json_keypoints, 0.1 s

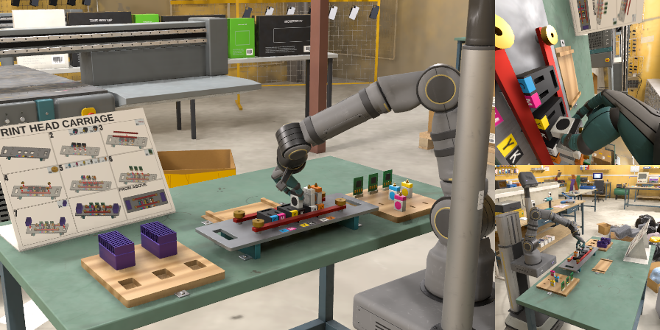R 442 124 923, 1 -57 -82, 100 4 -1, 14, tips 13 20 104, 14 55 105, 6 38 53. Base. Camera -693 1029 1390, 80 -54 -26, -56 -83 -1
{"arm": {"points": [440.7, 192.8, 1021.8, 425.3, 123.7, 923.5, 459.4, 125.2, 923.0], "thumb": [12.9, 19.7, 104.2], "index": [13.5, 55.4, 105.3], "middle": [5.5, 37.6, 53.1]}, "base": [0.0, 0.0, 0.000]}

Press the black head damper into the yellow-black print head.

{"arm": {"points": [440.2, 192.6, 1014.1, 431.8, 123.8, 915.6, 451.8, 124.6, 915.4], "thumb": [16.9, 56.6, 87.2], "index": [19.2, 20.4, 86.2], "middle": [5.5, 37.2, 53.3]}, "base": [-0.2, 0.0, 0.000]}
